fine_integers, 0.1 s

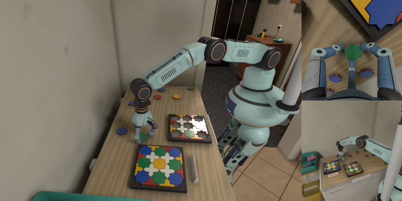R 606 326 28, 0 0 -100, 97 23 0, 50, tips 0 -32 147, 29 17 146, -29 17 146. Base. Camera 517 914 591, 7 -85 -52, -100 -8 -1
60609,32584,2801,19475,24636,-19,4959,0,-3157,14655,2878,1681,14647,-2892,1688,14646,0,0,0

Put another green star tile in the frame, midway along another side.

60625,32591,2829,19473,24633,-8,3301,0,-2799,14652,2403,1417,14572,-2457,1412,14569,1,8,0
